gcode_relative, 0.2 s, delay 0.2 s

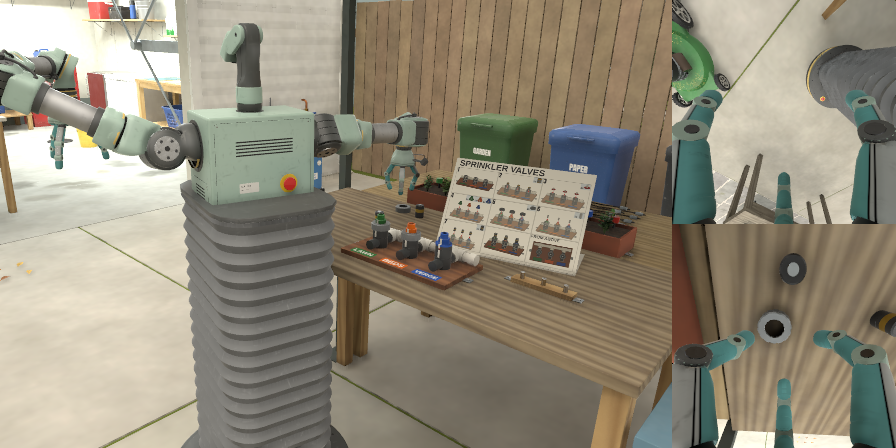R 337 -723 93, 0 2 -100, 11 99 2, 76, tips 0 -46 146, 40 23 147, -40 23 146. L 333 384 314, 0 0 -100, 0 -100 0, 142, tips 0 82 147, 71 -41 147, -71 -41 147. Base. Camera -1304 525 644, 82 -48 -32, -50 -86 2

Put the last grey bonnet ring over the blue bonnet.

T1 G91 G1 X1.0 Y-1.2 Z-8.9 A0.0 B0.0 C2.5 S76.0
